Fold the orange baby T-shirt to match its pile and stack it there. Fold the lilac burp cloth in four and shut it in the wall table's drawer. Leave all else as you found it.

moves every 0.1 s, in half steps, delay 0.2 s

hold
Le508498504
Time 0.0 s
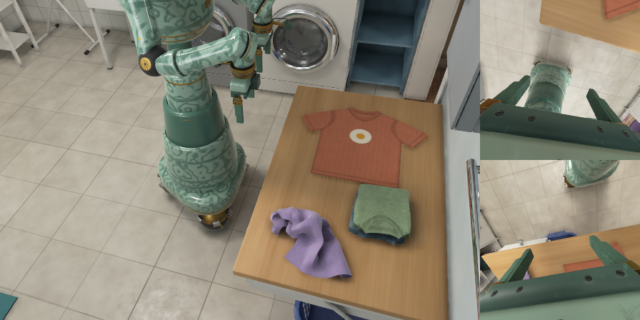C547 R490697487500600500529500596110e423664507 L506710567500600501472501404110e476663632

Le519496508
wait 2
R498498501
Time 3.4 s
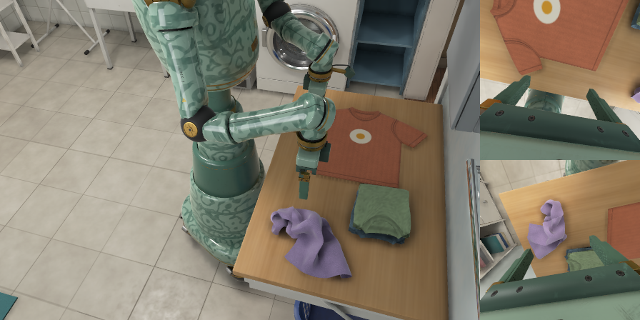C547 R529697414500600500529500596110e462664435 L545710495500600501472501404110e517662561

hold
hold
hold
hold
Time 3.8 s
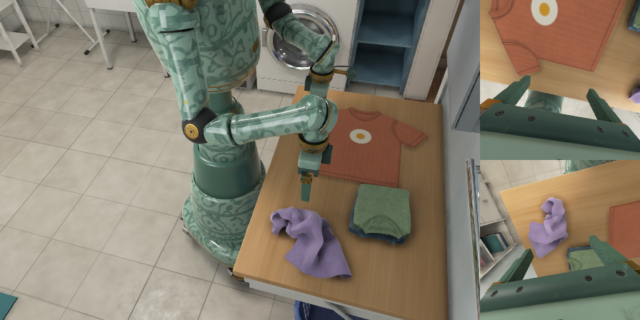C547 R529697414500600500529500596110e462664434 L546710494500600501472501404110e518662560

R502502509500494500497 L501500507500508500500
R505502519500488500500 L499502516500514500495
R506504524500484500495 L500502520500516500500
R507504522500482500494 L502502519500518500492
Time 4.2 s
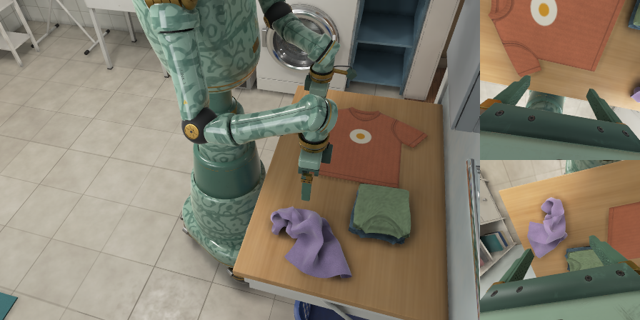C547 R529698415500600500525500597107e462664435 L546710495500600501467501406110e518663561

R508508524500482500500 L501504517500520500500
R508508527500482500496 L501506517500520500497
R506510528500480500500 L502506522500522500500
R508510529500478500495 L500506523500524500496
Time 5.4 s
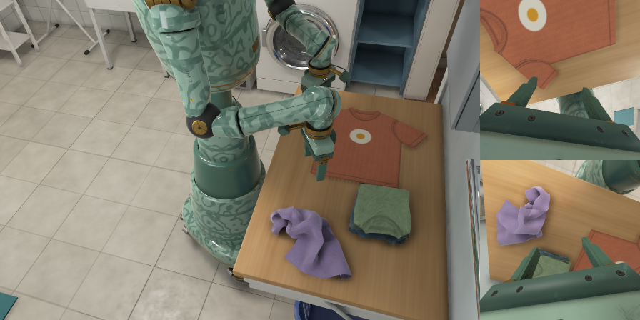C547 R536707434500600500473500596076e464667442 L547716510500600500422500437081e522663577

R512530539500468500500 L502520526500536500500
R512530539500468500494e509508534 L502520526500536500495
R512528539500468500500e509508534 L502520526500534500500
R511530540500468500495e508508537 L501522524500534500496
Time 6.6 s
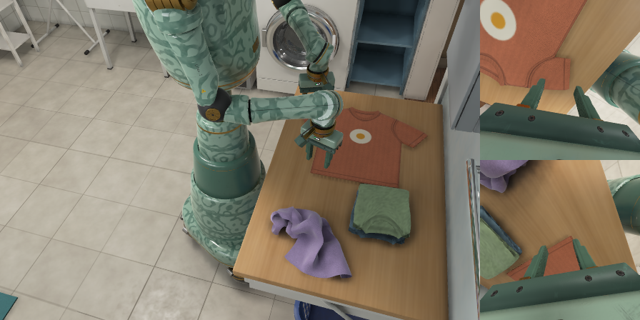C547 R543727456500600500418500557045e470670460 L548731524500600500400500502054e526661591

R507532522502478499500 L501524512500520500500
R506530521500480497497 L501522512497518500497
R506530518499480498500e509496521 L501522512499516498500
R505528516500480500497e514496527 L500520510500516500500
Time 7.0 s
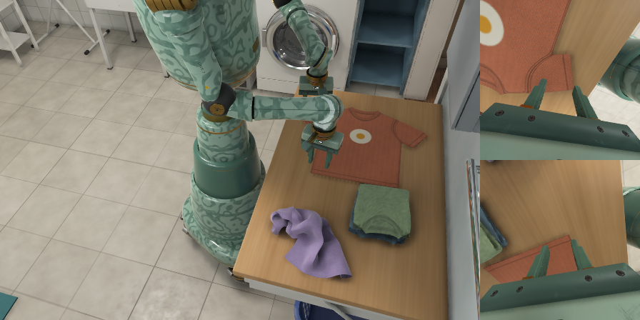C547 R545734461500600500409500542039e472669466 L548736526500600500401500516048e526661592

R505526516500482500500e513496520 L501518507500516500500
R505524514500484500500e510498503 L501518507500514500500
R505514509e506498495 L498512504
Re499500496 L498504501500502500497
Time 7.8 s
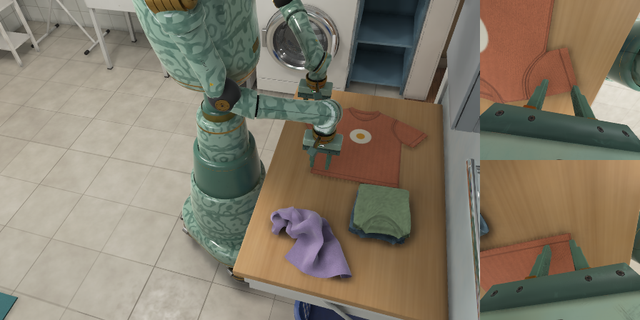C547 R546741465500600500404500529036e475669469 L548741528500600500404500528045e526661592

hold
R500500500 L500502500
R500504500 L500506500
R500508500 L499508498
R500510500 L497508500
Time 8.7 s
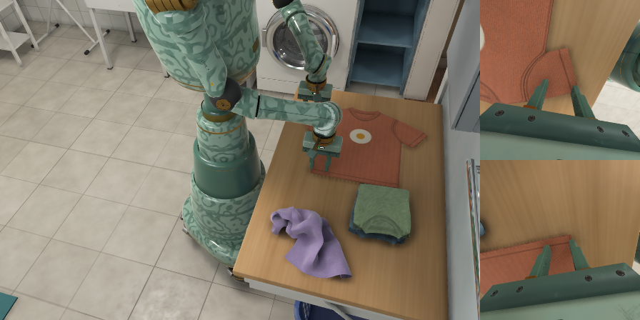C547 R546744465500600500404500529036e476668469 L548744528500600500404500528045e526661591

R500508500499500498500 L498508501
R500508500 L499508498
R500508500 L499508498
R502508499 L500508500
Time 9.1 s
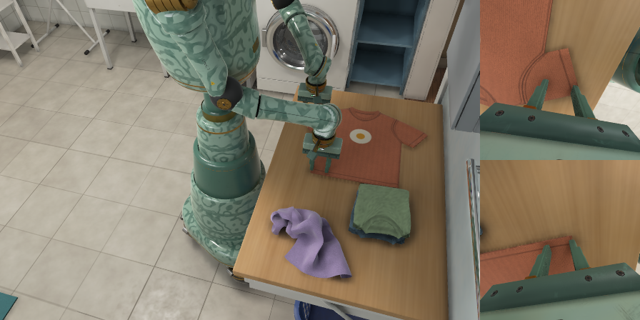C547 R546746465500600500404500529036e477668470 L548746528500600500404500528045e525662590

R500510500 L500510500
R498500501 L500498500
L500496500
hold
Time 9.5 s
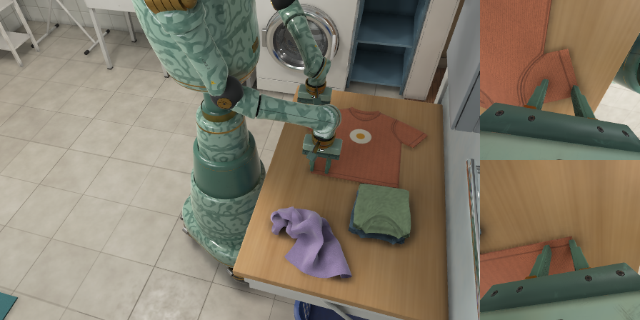C547 R546746465501600499404501529036e477668470 L548746528500600500404500528045e525662590

R499500498
R499500498
hold
hold
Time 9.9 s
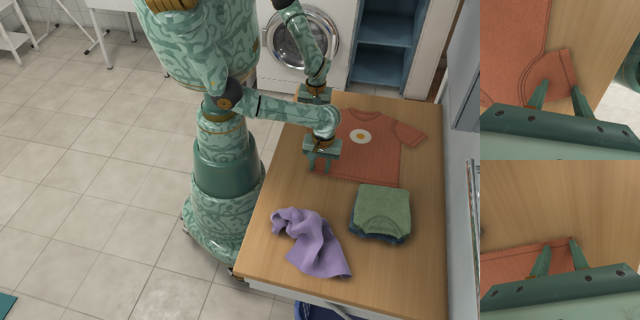C547 R546746465500600500404500529036e477668470 L548746528500600500404500528045e525662590

L500500500
R500502500 L500502500
R500504500 L500504500
R499504498500500500494 L500506500500500500492
L500506500
hold
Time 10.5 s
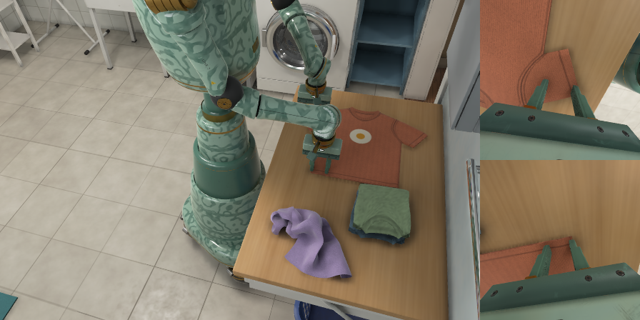C547 R546746465500600500404501529036e477668470 L548747528500600500404500528045e525662589

hold
R498504501501500502496 L500504500500500500495
hold
R498506501501500502495 L498504501500500500494
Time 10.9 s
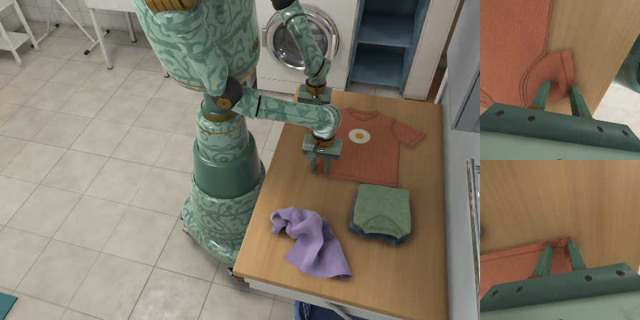C547 R546746465501600500404501529026e477668470 L548747528500600500404500528033e525662589

hold
R497504500500500500496 L500504503500500500494
hold
R497504500501500502494 L501504502500500500494
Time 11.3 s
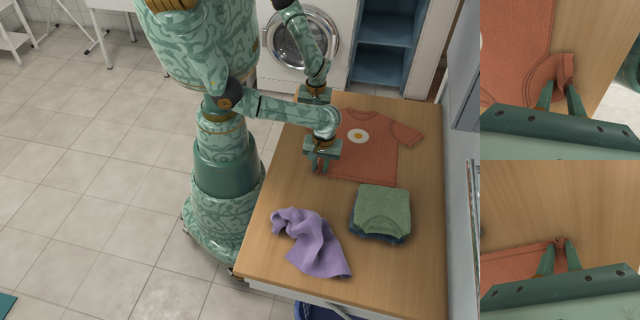C547 R547746465501600500404501529018e477668470 L548747528500600500404500529021e525662589

hold
R497504500498500501497 L498506501500500500494
hold
R498506501501500502497 L498504501500500500497
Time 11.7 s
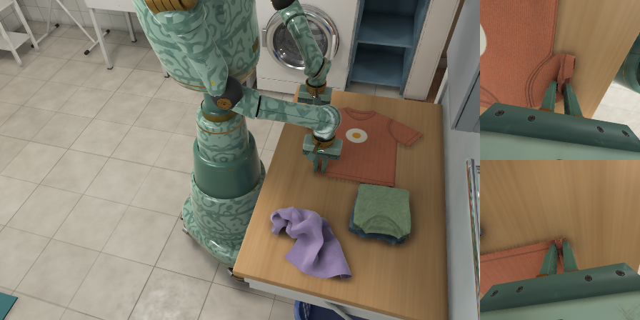C547 R547746465501600500404501528009e477668470 L548747528500600500404500529010e525662589

hold
L501504502500500500495
R497504500
hold
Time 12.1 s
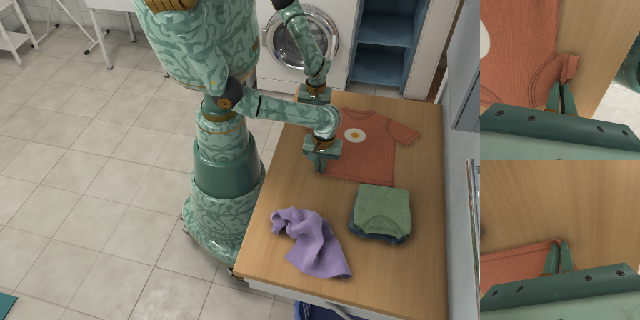C547 R547746465500600500404500528005e477668470 L548747528500600499404500529003e525662590

L498506501
hold
L500504503
hold
hold
R498506501
hold
R498504501
hold
L498506501
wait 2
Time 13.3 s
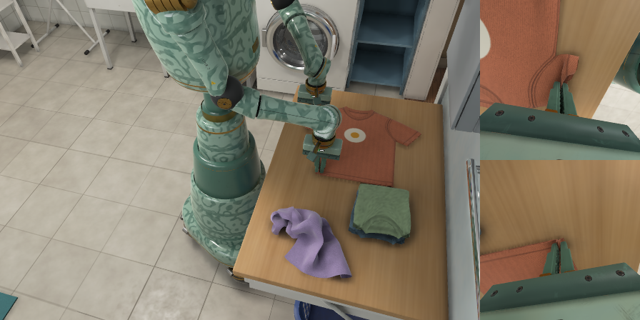C547 R546746465500600500404500528005e477668470 L548747528500600499404500529003e525662590

R498504501500500500500 L500504503
hold
hold
R498506501
hold
R498504501 L498506501
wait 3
L500504503
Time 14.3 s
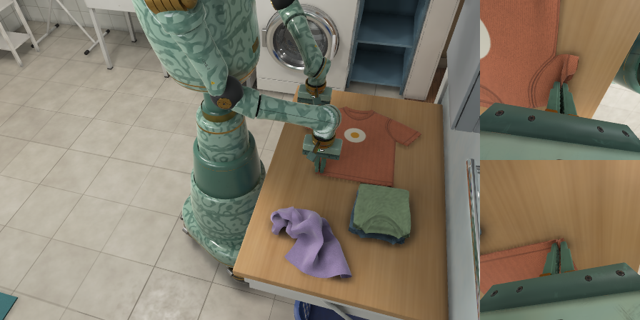C547 R546746465501600500404501528005e477668470 L548747528500600499404500529003e525662590

hold
hold
hold
hold
L498506501
hold
hold
L500504503
hold
hold
hold
hold
L498506501
hold
hold
hold
L500504503
hold
hold
hold
hold
L498506501
hold
hold
L500504503
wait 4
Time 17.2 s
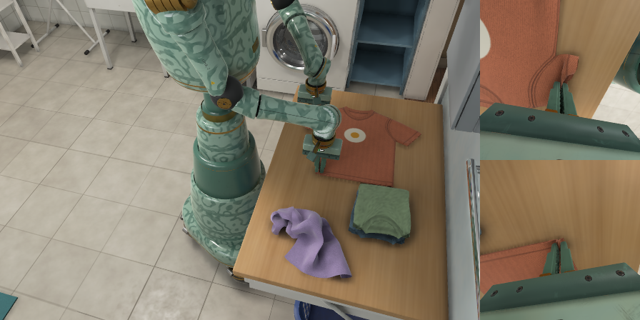C547 R546746465501600500404501528005e477668470 L548747528500600499404500529003e525662590

L498506501
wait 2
R496500501 L501494502
R492494503 L501480502
R491488505 L501472502
R492486506 L501468502
R492484506 L502468503
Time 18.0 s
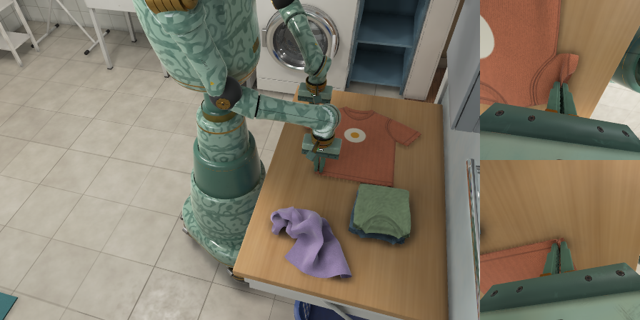C547 R545745465500600500404500528004e475669471 L549743528500600499404500529003e526661591

R491482505 L501466502
R491482505 L501464502503500500500
R489480506501500502500 L501462502
R489476506 L501460502
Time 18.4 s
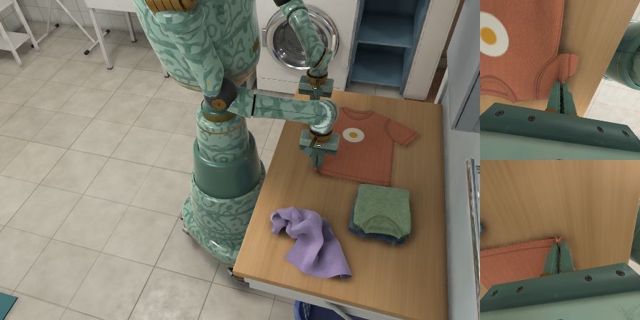C547 R544741466500600500404500529004e472669471 L549736529500600500404500529003e527660594

R489476506 L501458502
R491474507 L501456504
R491470507 L501452504
R488466507e481504489 L500450503500498500500
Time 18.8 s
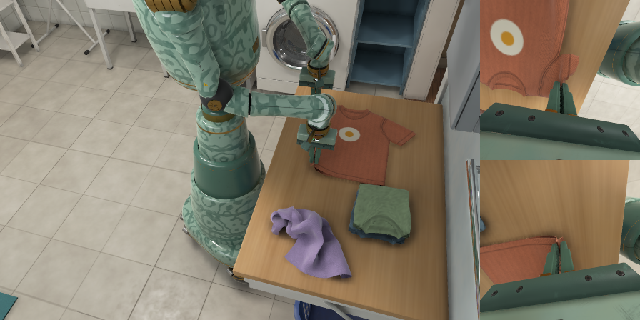C547 R542736468500600500404500529004e469670471 L549727529500600500404500529003e529659597

R486464508499500498500 L500448503
R485460507 L500446503500500497500
R485456509500500497500 L498444504
R485452509500498497500 L496442505500500497500
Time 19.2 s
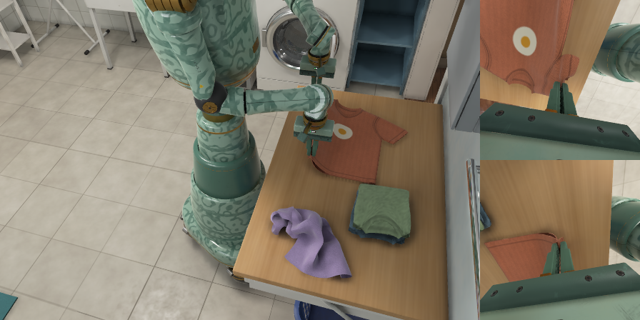C547 R539728469501600500404501529004e465671469 L549716529501600500404501528003e532656599

R485448509 L498440504
R483446508499500498500e486502478 L496440505499500498500
R483444508498500497500e486500473 L496440505499500498500
R483442508499500496500e492500471 L495438506500500497500
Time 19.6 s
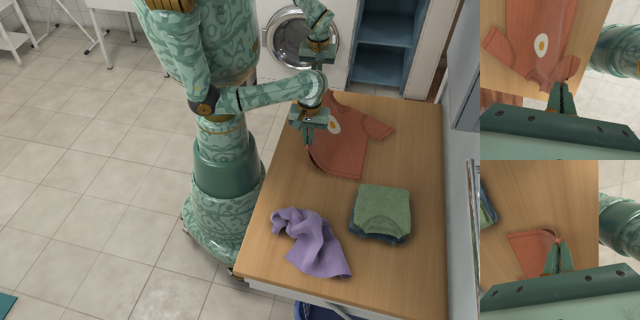C547 R535718471504600499404504528004e461671467 L549703531503600499404504528003e535653602

R485440509e498498468 L495438506500500497500
R486440508499500498500e505498461 L495438506
R488440507499500498500e511494456 L494440505499500498500
R488442507499500498500e516492449 L494442505500500497500
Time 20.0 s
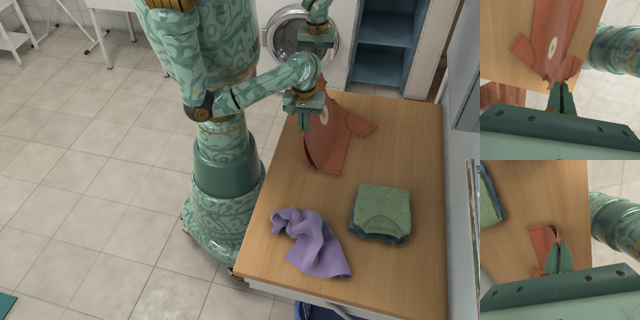C547 R532705473507600498404507528004e460671460 L548690532506600498404506528003e540648603

R489442506500500497500e523488442 L494444505
R489444506500500497500e531484435 L494444505502500499500
R491448505499500498500e540476424 L494446505
R494450505499500498500e549464416 L495450504499500498500
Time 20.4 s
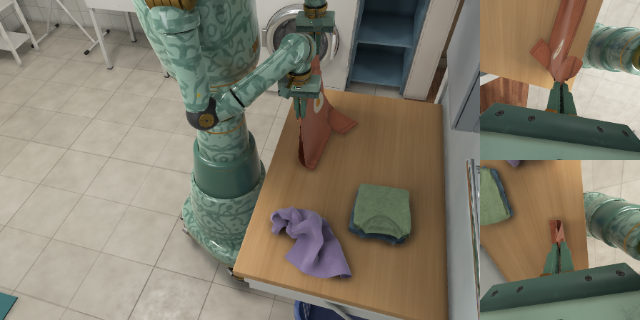C547 R529693474509600498405510528004e464669448 L546678533508600498404508528003e547640604

R492452503499500496500e550458418 L495452504499500498500
R492456503499500496500e546458432 L495454504500500497500
R492456503499500496500e545458444 L495456504500500497500
R494458502e543460454 L495458504
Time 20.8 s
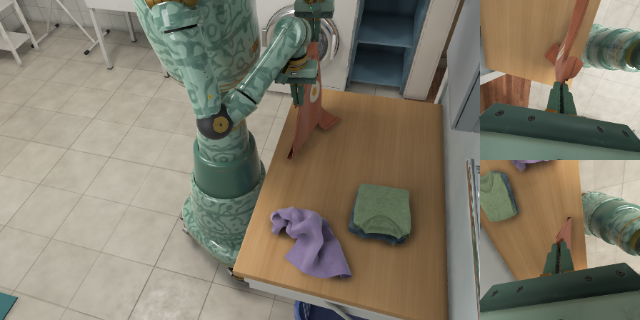C547 R528683476513599496405513528004e474661432 L545668534510600498404510528003e553632603

R496460501500500497500e541460461 L495460504499500498500
R497462502499500496500e538462468 L495464504
R497464502499500496500e535462473 L494466502500500497500
R497466502498500497500e533466477 L494468502
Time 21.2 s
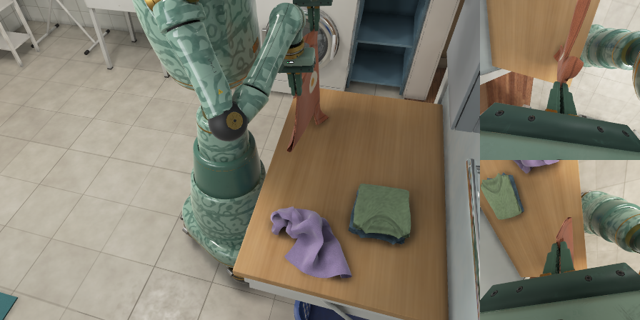C547 R527674476516599496405517528004e482653424 L544659534511599497405512528003e557624603

R497468500498500497500e531466481 L495468504499502498500
R498468501e529468482 L495468504499502498500
R497472502500500497500e526470485 L495472504
R497482502e517482492 L496482501
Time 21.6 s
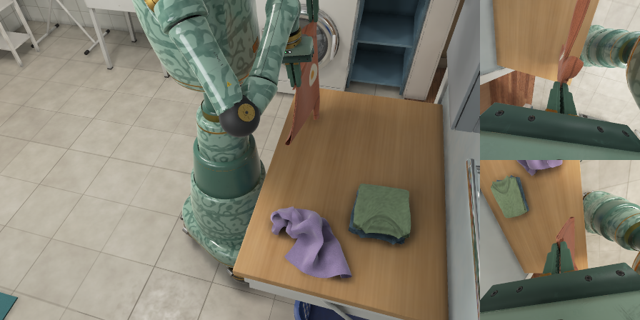C547 R526668476519598494406519528004e489646420 L543653535513599496405513528003e560618602

hold
R500498500
hold
hold
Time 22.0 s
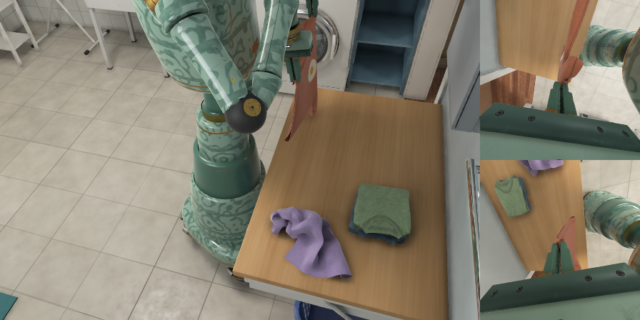C547 R526665477520598494406520528004e491643419 L543650535513599497405513528003e561615602

hold
hold
hold
hold
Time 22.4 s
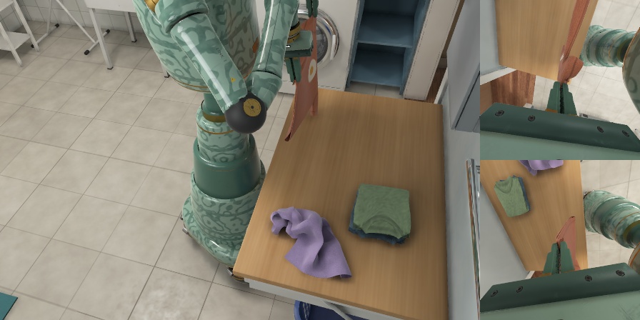C547 R526665477519598495406520528004e491643419 L543650535513599497405513528003e561615602

hold
R504506499499500498500 L506506501500500497500
R510512497498500497500 L512512499499500496500
R515514496499500496500 L515514496499498496500
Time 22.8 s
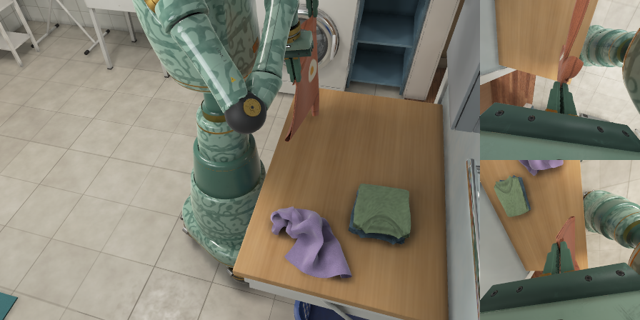C547 R526666477520598494406521528004e491644419 L543651535513599497405514528003e560616602

R516516495499500496500 L518514497496498495500
R516516495499500496500 L516516495496500495500
R516518495499500496500 L519518495498500494500
R519518495499500496500 L521518494
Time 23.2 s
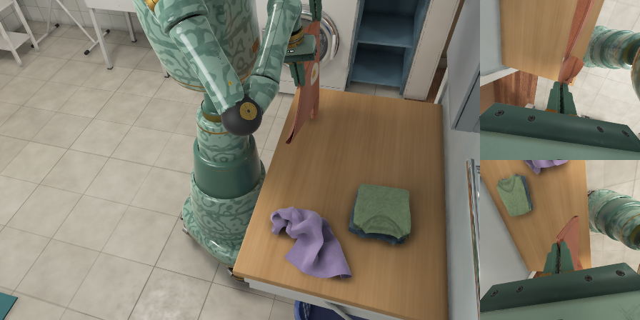C547 R530669476522597493407523527004e488647420 L547654534516599495405517527003e559620603

R522520493499500496500 L522520493499500496500
R525520493499500496500 L524520492498500494500
R525522493498500494500 L525520493498500494500
R527524492 L527522492498500494500e482538499
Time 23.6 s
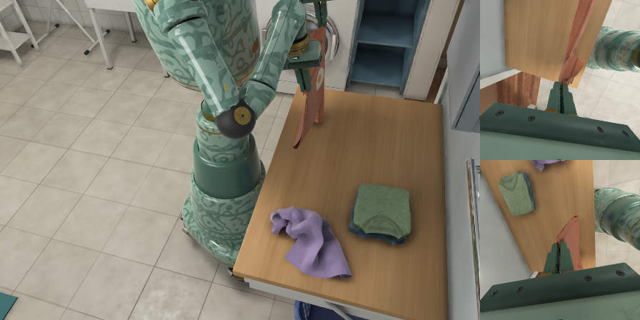C547 R535674474525597493407526527004e484651423 L552659533519598495406520527003e557625603

R528524491499500496500 L528524491498500494500
R531526491498500494500 L531526491498500494500
R531526491498500494500 L531526491497500492500
R531528491498500494500 L531528491498500491500
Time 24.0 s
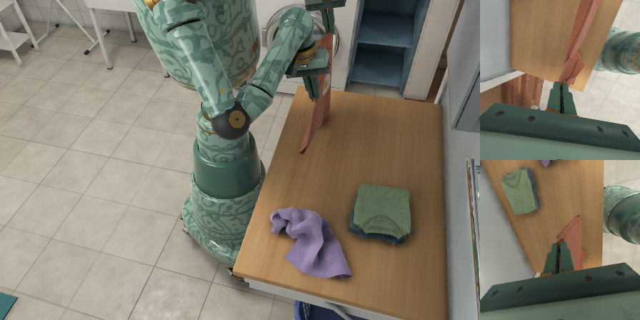C547 R541679472528596492408529527004e481655427 L558664531523597493407523527003e553632603

R531528491e482524532 L531530491
R531528491499500496500e481528540 L533528490498500494500
R531528491499500496500e480528543 L530528490
R528528491499500496500e485524537 L528528491498500494500
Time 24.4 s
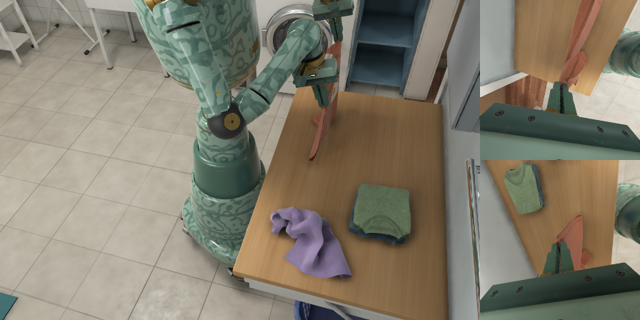C547 R547685470530595491409532527004e478660433 L565670529526596493408527527003e549639602

R528528491499502496500e487520538 L528526491498500494500
R527526492499502496500e489518541 L527524492
R525526493498500497500e493514536 L527524492499500496500
R522524493498500497500 L522524493499500496500
